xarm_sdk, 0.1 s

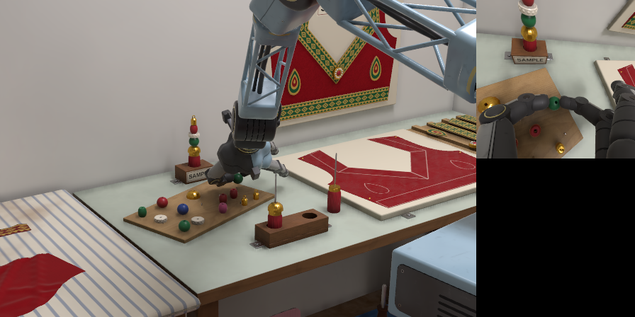R 988 -251 41, 61 -38 -69, -33 -92 21, 16, tips 0 -23 158, 30 107 170, 0 16 160, -30 107 170. Camera -307 873 696, 71 -62 -34, -66 -76 0
arm.set_servo_cartesian([987.6, -251.1, 40.9, 163.4, -43.6, -8.3])
arm.set_gripper_position(89)
arm.move_thumb(0.0, -22.9, 157.8)
arm.move_index(30.3, 106.9, 170.0)
arm.move_middle(0.0, 16.3, 159.8)
arm.move_ring(-30.3, 106.9, 170.0)

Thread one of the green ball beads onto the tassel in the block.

arm.set_servo_cartesian([963.1, -239.3, 63.9, 163.5, -43.5, -8.3])
arm.set_gripper_position(6)
arm.move_thumb(0.0, -19.2, 156.6)
arm.move_index(30.3, 100.8, 173.5)
arm.move_middle(0.0, 12.4, 158.1)
arm.move_ring(-30.3, 100.8, 173.5)
